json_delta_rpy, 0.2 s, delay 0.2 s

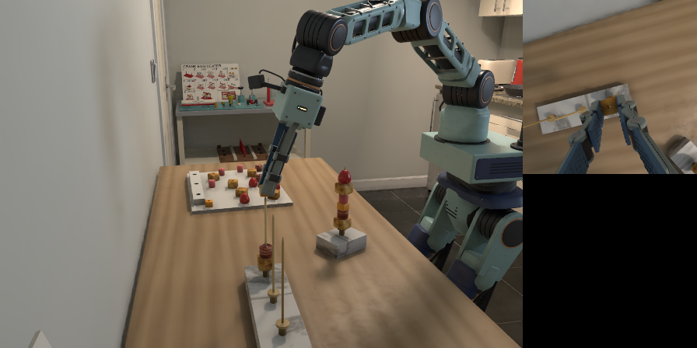R 664 383 233, 33 -1 -94, -2 -100 0, 21. Base. Camera 794 1160 504, -14 -94 -31, -99 15 -1

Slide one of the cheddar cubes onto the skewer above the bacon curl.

{"arm": {"position": {"x": 0.2, "y": 0.3, "z": -37.8}, "grip": 0.13}}
